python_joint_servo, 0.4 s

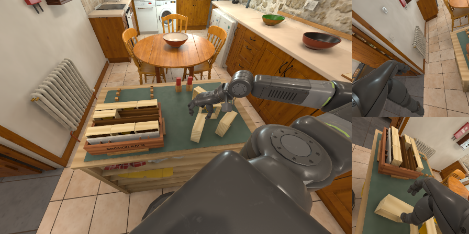R joints 85 110 -96 135 86 -44 -3, 282 -366 166, 1 1 -100, 89 46 2, 56, tips 15 11 125, 23 82 126, 7 82 125, -10 40 66, -21 39 60. L joints -14 128 36 75 118 -76 9, 455 428 532, 0 0 -100, -100 0 0, 96, tips 15 12 123, 21 -106 124, 4 -106 125, -13 -107 122, -28 -104 102. Torso joints 368. Base. Head -38 50. Camera 50 -47 605, 50 -39 -77, -61 -79 0
right.servo_j([1.487, 1.927, -1.668, 2.357, 1.503, -0.763, -0.061])
right.gripper.move(0.056)
right.move_thumb(0.015, 0.011, 0.125)
right.move_index(0.023, 0.082, 0.126)
right.move_middle(0.007, 0.082, 0.125)
right.move_ring(-0.010, 0.040, 0.066)
right.move_little(-0.021, 0.039, 0.060)
left.servo_j([-0.253, 2.235, 0.631, 1.317, 2.065, -1.332, 0.161])
left.gripper.move(0.096)
left.move_thumb(0.015, 0.012, 0.123)
left.move_index(0.021, -0.106, 0.124)
left.move_middle(0.004, -0.106, 0.125)
left.move_ring(-0.013, -0.107, 0.122)
left.move_little(-0.028, -0.104, 0.102)
torso.move(0.368)
base.move(0.000, 0.000, 0.000)
head.move(-0.659, 0.876)

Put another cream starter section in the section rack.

right.servo_j([1.466, 1.946, -1.698, 2.332, 1.574, -0.735, -0.221])
right.move_little(-0.021, 0.039, 0.059)
head.move(-0.662, 0.875)
